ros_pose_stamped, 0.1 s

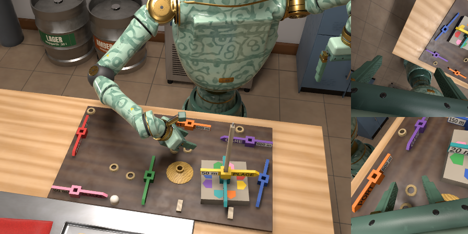R 434 -181 855, -24 65 -72, 93 36 1, 52. L 481 240 1153, 0 0 -100, 0 -100 0, 110. Base. Camera 1269 -294 1890, -67 6 -74, 9 100 -1
right_pose: {position: {x: 0.4344, y: -0.1815, z: 0.8552}, orientation: {x: -0.523, y: -0.765, z: -0.216, w: 0.306}}
right_gripper: {position: 0.0518}
left_pose: {position: {x: 0.4807, y: 0.2402, z: 1.1532}, orientation: {x: 1.000, y: 0.000, z: -0.002, w: 0.001}}
left_gripper: {position: 0.1100}
base: {forward: 0.0000, left: 0.0000, turn_left: 0.000}

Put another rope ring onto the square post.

right_pose: {position: {x: 0.4311, y: -0.1814, z: 0.8536}, orientation: {x: -0.519, y: -0.766, z: -0.214, w: 0.312}}
left_pose: {position: {x: 0.4809, y: 0.2404, z: 1.1530}, orientation: {x: 1.000, y: 0.000, z: -0.002, w: 0.000}}
base: {forward: -0.0002, left: 0.0000, turn_left: 0.000}
